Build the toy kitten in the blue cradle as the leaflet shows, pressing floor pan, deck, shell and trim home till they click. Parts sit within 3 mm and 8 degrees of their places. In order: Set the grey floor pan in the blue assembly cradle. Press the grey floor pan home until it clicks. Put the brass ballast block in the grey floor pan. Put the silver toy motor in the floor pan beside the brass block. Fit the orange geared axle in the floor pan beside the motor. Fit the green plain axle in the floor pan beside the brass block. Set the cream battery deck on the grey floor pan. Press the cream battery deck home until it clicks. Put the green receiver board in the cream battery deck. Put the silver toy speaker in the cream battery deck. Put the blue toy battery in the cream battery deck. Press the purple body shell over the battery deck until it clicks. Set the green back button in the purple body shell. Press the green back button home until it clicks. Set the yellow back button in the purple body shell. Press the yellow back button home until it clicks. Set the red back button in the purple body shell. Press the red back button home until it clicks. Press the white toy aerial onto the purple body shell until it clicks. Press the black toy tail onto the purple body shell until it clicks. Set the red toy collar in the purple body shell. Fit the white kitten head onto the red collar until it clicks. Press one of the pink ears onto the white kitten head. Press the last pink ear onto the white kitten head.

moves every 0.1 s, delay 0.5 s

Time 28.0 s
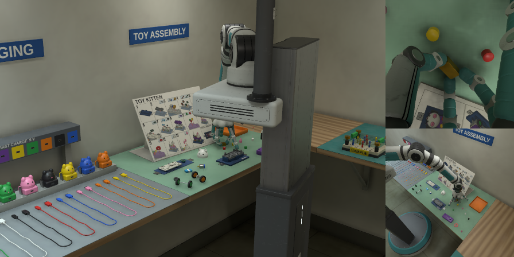C518 R538703816500600500406500467025t500480646i600468640m513517646r488517646l400467640e542565748

Rt500498500m501502500r498502500
hold
Ri502499499l498500499
Rt500499500i507498495l493498495
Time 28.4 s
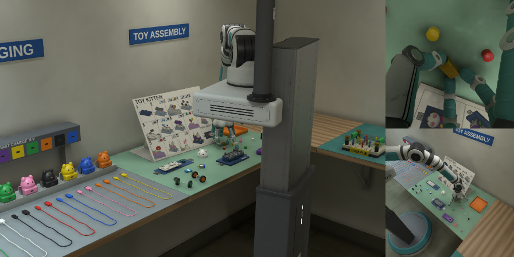C518 R538703816500600500406500467029t500478647i600468640m514518646r487518647l400467640e542565747

R500498499t500499500i509497493l491497493
R500494499t500499500m500501500
R501490499i504499497l496499497
R501487499i504499496l496499496
R500487500i504499496l496499496
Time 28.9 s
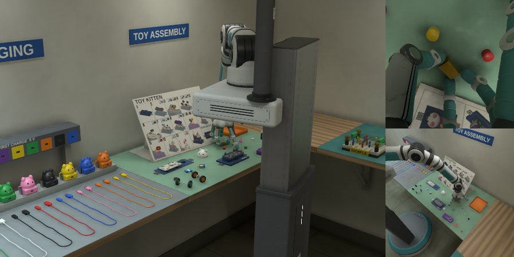C518 R538703816500600500406500467033t500476647i600468640m515519646r485520647l400467640e542565748

R500492499i505498496l496498496
Rl497499497
hold
Rl499500499
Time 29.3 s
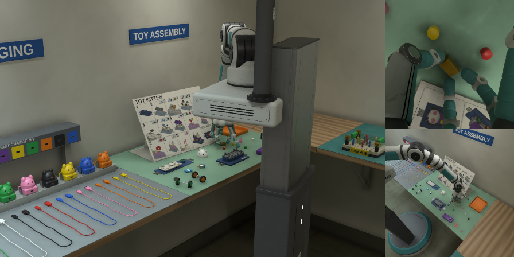C518 R538702816500600500406500467034t500475647i608465634m515520647r485520647l392465634e542563747

R500498499500501500500
R500492499500504500500
R500486500500509500500
R501487501500521500500
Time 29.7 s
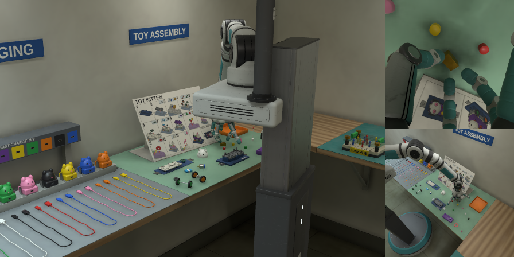C518 R538698816500600500406500467034t500475647i613463629m515520647r485520647l388464630e542560747

R501491501500533500500
R501494500500538500500
R501496499500539500500
R500497499500539500500
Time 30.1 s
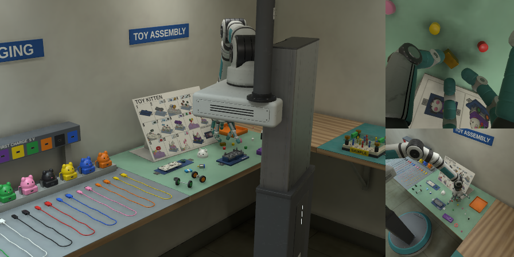C518 R538696816500600500404500471034t500475647i612464630m515520647r485520647l388464629e542559747

R499497500500539500500
R499499499500539500500
R500501498500539500500
R500501497500538500500
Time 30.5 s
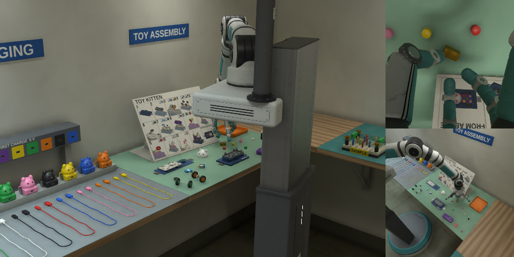C518 R538693817500600500402500519034t500475647i612464630m515520647r485520647l388464629e542556747

R500500498501535500500
R501505498501523500500
R501511499500510500500
R500509499
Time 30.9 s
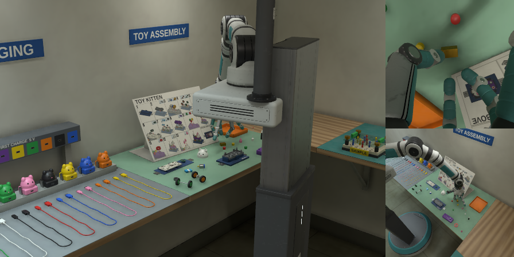C518 R537693817500600500429500571034t500475647i612464630m515520647r485520647l388464629e542556747

R500502499
hold
hold
hold
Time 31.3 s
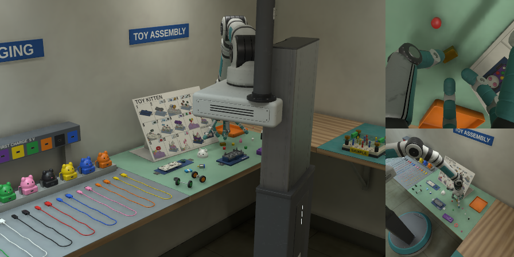C518 R538695816500600500464500593034t500475647i612464630m515520647r485520647l388464629e542557747

R500505499t500502500m499499500r501498500
R500511498500501500500t500505500m497496500r503496500
R501513498500502500500t500505500
R501511499t500505500m497496500r504496500
R501507498t500505500m497496500r504496500
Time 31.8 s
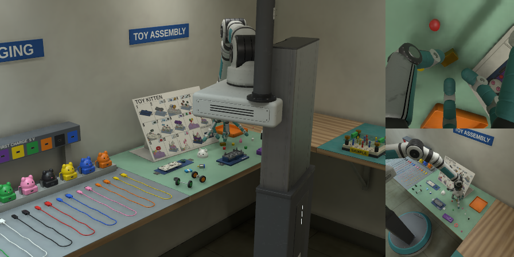C518 R538697817500600500465500594034t500475647i612464630m515520647r485520647l388464629e542559747

Rt500505500m497496500r504495500
R500499499t500505500m497496500r503495500
Rt500505500m497496500r503495500
Rt500500499m497495499r500499499
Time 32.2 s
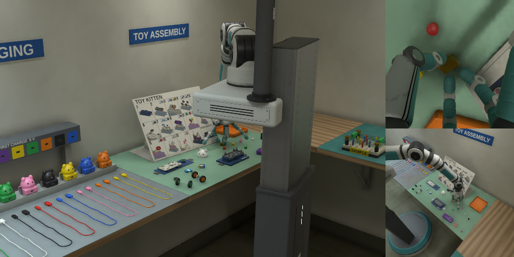C518 R538702816500600500467500594026t500480647i612464630m513517647r487517647l388464629e542563747

Rt500504497m498497498r503496497
R500498499t500509495i499500501m497495496r505493495l503501503
R500492499t500514493i495502504m495493494r506491494l506502505
R501485497500499500500i493503506m495492495r505491495
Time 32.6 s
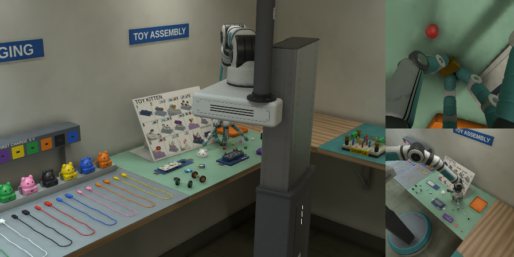C518 R538703816500600500467500594017t500484648i612464630m510514647r491513648l388464629e542565748

R503480490500490500500i494502505r504490495l506502505
R505478482500479500500i494502505m497492496l506502505
R505479474500471500500i494502505l506502504
R504482469500466500500i494502504l506502504
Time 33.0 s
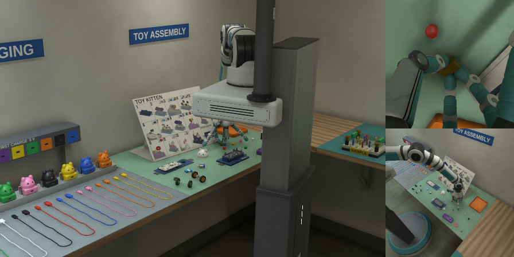C518 R538703816500600500467500594014t500485647i611464631m508512646r492512647l389464630e542565747

R503484468500464500500i497501502l506502504
R503485468500464500500l507502504
R505488469500464500500i497501502m497491496l507502504
R508491470500464500500l507502504
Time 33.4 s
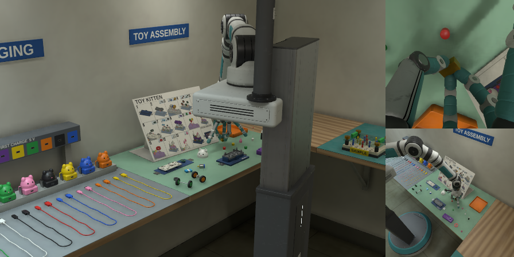C518 R539695811500600500448500585013t500485647i604467637m508512646r492512647l396466637e542555747

R509494472499464500500r503489495l506502503
R510496474499464500500
R512498475500464500500
R512499476500464500500
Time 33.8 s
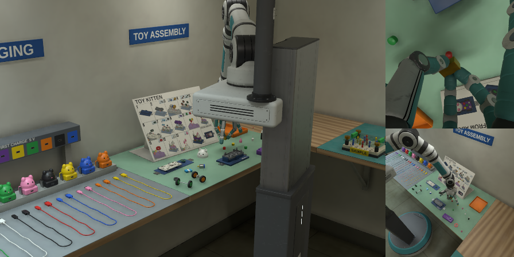C518 R540688798500600501411500546013t500485647i599468640m508512646r493512647l404469641e543541743

R512500476500464500500
R511499476500464500500
R508499474500465500500m498491495
R505500474500469499500
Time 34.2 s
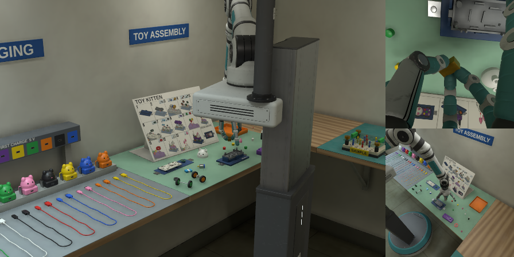C518 R544686785500600500401500487013t500485647i596469642m508512646r492512647l410471645e546532740

R502505482500481499500
R500510492500493500500
R500508498
Rm499491496r502489495
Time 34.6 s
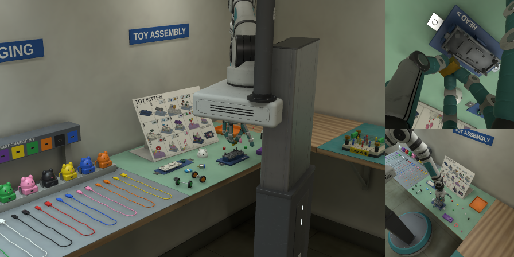C518 R548687776500600500418500443013t500485647i596469642m508512646r492512647l411471645e548529739

R500499499500500500500
hold
R500500499
R500503499
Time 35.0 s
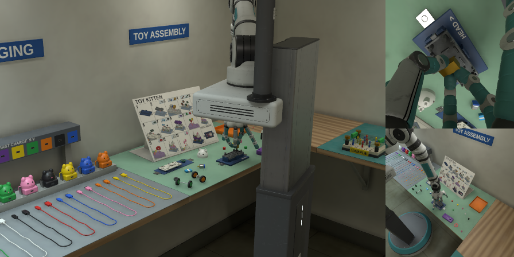C518 R549690770500600500434500425013t500485647i596469642m508512646r492512647l411471645e549529739

R500506499
R500508499500499500500
R500509499
R500509499
R500508499m499491496r501489495
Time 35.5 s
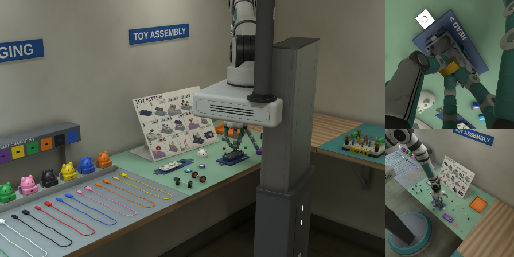C518 R549690770500600500434500425013t500485647i596469642m508512646r492512647l411471645e549530739

R500504500
hold
hold
hold
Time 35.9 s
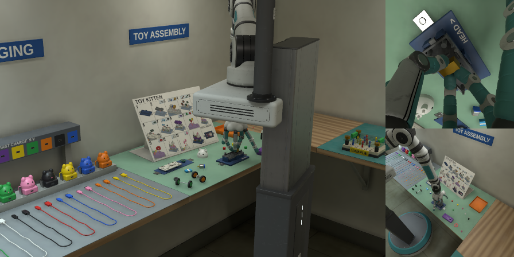C518 R549694770500600500434500425013t500485647i596469642m508512646r492512647l411471645e549533741

Rt500507496m500495498r500494497
Rt500501500m499500500r500499500
Rt500499500m500501500r500501500
Rm501501500r499501500
Rt500500499
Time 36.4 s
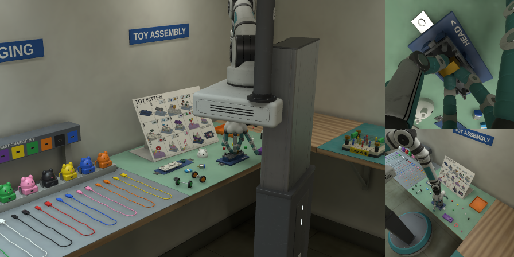C518 R549696770500600500434500425013t500485647i596469642m508512646r492511647l411471645e549536742

Rt500499500m502501500r499501500
Rt500497500m502502500r498502500
hold
Ri502499499r498502500l497499499
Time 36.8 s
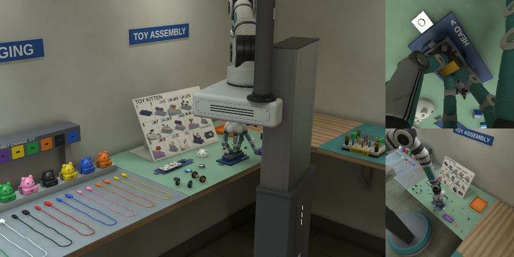C518 R549696770500600500434500425016t500483648i596469642m508513647r492513647l411471645e549536742

Rt500500499i509497494l488496494
R501497499t500501499r499501499l487496492
R501492498l487496492
R500487498i504499497l489496492
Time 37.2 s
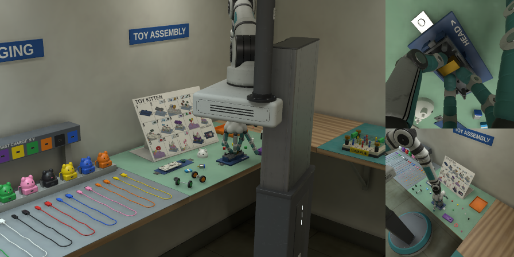C518 R549696770500600500434500425020t500481648i596469642m510514646r490514647l411471645e549536742

R500485499i504499497l490497492
R500488499i504499497
R500494499i504498496r500499500
Rt500501500i504498496l496499496
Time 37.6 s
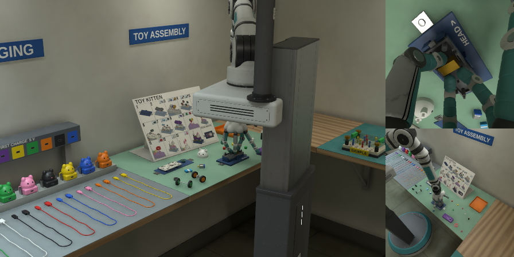C518 R549695770500600500434500425022t500480647i603467638m511515647r489516647l400467639e549535742

hold
Ri503499498
Rt500496499m499498500r502498500
hold
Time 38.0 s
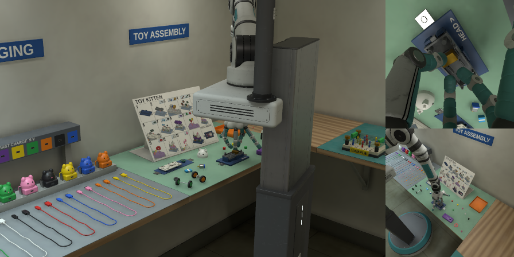C518 R549690770500600500434500425022t500480647i607466635m511515647r489516646l390464632e549531740

hold
Rt500494500
Rt500494501
hold
hold
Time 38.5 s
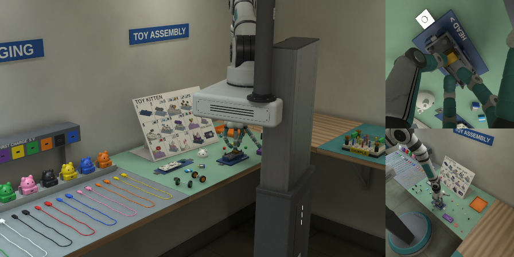C518 R549690770500600500434500425021t500481647i609465633m510515647r489515646l390464632e549530739

hold
hold
hold
R498493498500503500500
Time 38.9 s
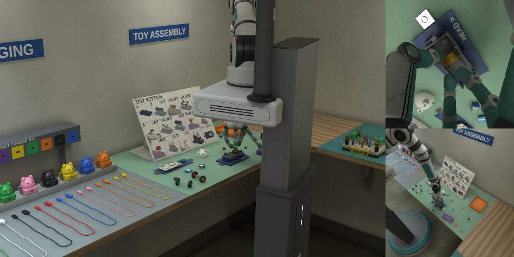C518 R549690770500600500434500425023t500474646i610464632m510513647r491513646l390464632e549530739

R495488497500509500500
R489490494500521500500
R484495490500532500500
R481498487500537500500
R480498486500538500500
R480499485501538500500
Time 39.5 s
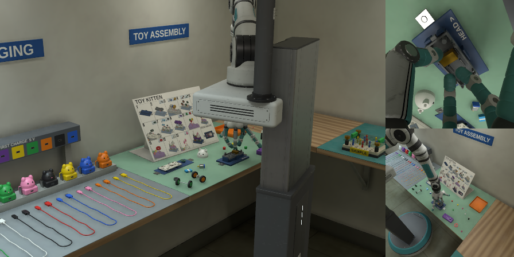C518 R549689770500600500433500426025t500472647i610464632m510513647r491513646l390464631e548530739

R480499484500538500500
R479500484500538500500
R478501483500538500500
R477502483500538500500
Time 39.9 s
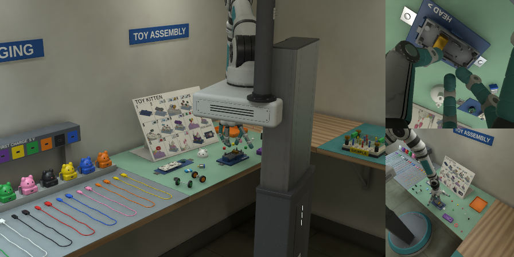C518 R542687767500600500408500460025t500472647i610464632m510513647r491513646l389464631e544527737

R477502484500539501500
R478504484500539501500
R478505484500538500500
R478505483500538500500
